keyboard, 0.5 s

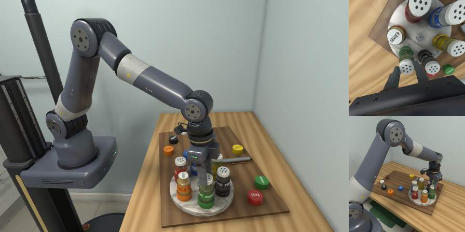R 70 416 449, 10 99 -5, 46 0 89, 37. Base. Camera 556, -3 43 90, 100 6 0

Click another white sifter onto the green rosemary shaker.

> f25 w1 x13
